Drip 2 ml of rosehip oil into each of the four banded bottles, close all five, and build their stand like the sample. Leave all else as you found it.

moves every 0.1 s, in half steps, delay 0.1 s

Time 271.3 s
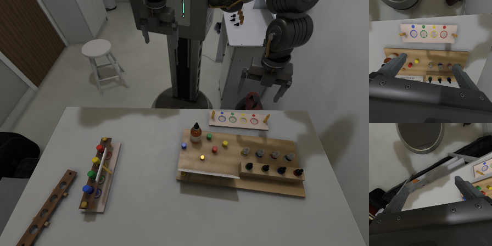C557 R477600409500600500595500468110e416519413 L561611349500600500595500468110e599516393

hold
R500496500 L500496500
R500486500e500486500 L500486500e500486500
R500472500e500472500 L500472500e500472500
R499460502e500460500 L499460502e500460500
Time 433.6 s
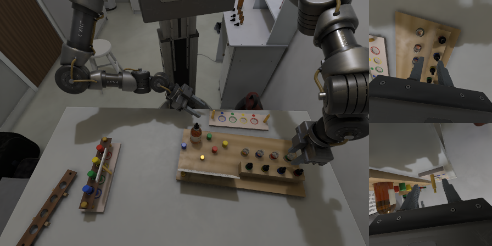C557 R518653366580553471534500594054e401605369 L588632303500600500497500400032e582547362

L574508516502392501500e531510507
L574510520502390501500e540508512
L575512526501390498500e552504514
L572512528501396498500e554502518
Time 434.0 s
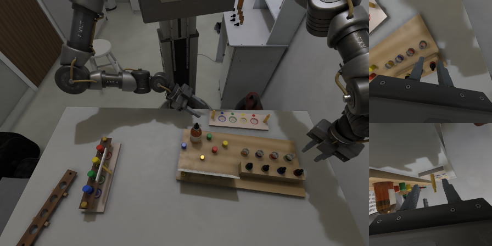C557 R518653366580553471534500594054e401605368 L604634306499600500571501429032e589549364

L564510529500408500500e552504519
L550506522500426500500e544498516
L533504515500450500500
L516502509500474500500
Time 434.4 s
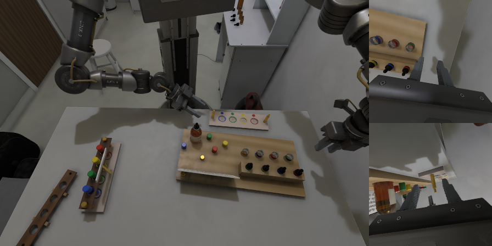C557 R518653366580553471534500594054e401605368 L618636311500600500599500489032e600549368

L506500506500490500500
L502498501500498500500
hold
hold
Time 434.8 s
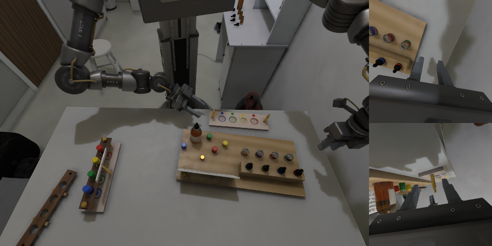C557 R518653366580553471534500594054e401605368 L620636313500600500600500501032e603549369

hold
hold
L497500501
hold
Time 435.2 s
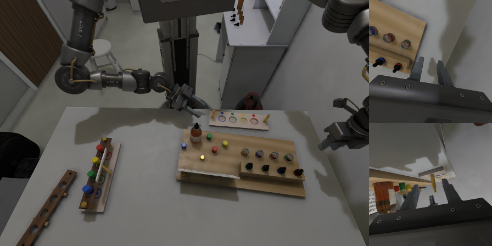C557 R518653366580553471534500594054e401605368 L620636313500600500600500501032e602549369

L498500499
hold
hold
hold
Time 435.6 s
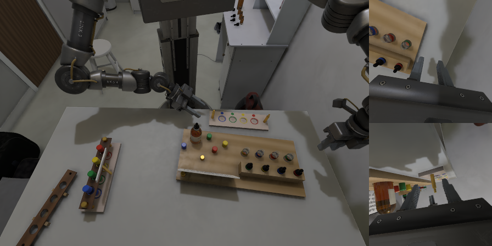C557 R518653366580553471534500594054e401605368 L620636312500600500600500501032e602549369

B500500494
B500500480
R498500499 B500500463
L495498497 B500500452
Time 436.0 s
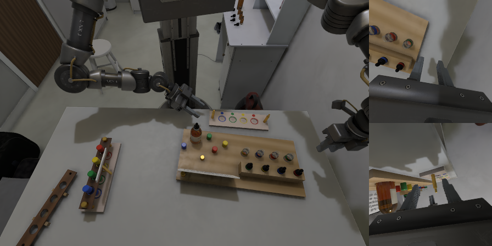C557 R516653365579553469536500593054e399605371 L617636310500600500600500499032e600549367

R494500499 B500500454
B500500466
R503498502 B500500485
L509502505
